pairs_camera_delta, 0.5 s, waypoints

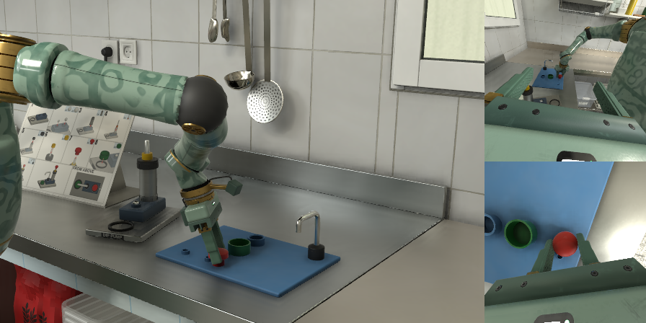R -50 192 1358, 30 94 18, -15 23 -96, 41. L -496 -195 1588, 80 22 -57, -61 30 -74, 110. Base. Camera 546, 1 -97 -24

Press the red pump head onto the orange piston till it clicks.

R: position x=-4 y=-21 z=+2 rotation rx=+0.0 ry=-3.3 rz=-0.8 grip=-10 | L: position x=+0 y=+0 z=+0 rotation rx=+0.0 ry=+0.0 rz=+0.0 | base forward=+0 left=+0 turn_left=+0.0
